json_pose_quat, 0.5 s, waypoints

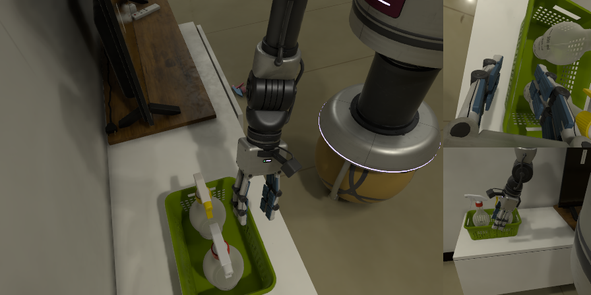R 514 247 116, 24 37 -90, 97 0 26, 51. Camera 628 545 715, -12 -62 -77, -96 28 -7
{"arm": {"position": [0.514, 0.247, 0.116], "rotation": [0.044, -0.671, -0.706, -0.223], "gripper": 0.051}}

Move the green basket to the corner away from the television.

{"arm": {"position": [0.469, 0.216, 0.188], "rotation": [0.047, -0.671, -0.706, -0.220], "gripper": 0.071}}
